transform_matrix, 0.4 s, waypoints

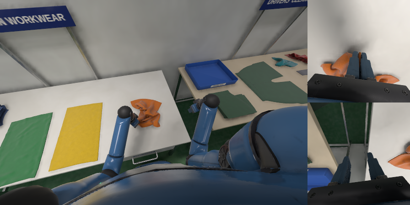R 429 -368 971, 36 -2 -93, -16 98 -8, 41. L 437 49 894, 10 -12 -99, 78 63 1, 8. Base. Head -12 55. Camera 100 -15 1622, 56 -12 -82, -21 -98 0
right matrix: -0.921 -0.157 0.357 0.429 -0.176 0.984 -0.021 -0.368 -0.348 -0.082 -0.934 0.971; gripper: 0.041
left matrix: -0.623 0.775 0.102 0.437 0.767 0.631 -0.115 0.049 -0.154 0.006 -0.988 0.894; gripper: 0.008
base: 0.000 0.000 0.000
head: -0.211 0.961

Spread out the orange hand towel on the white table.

right matrix: -0.921 -0.158 0.357 0.430 -0.176 0.984 -0.021 -0.368 -0.348 -0.082 -0.934 0.971
left matrix: -0.630 0.770 0.105 0.437 0.763 0.638 -0.106 0.050 -0.148 0.013 -0.989 0.894
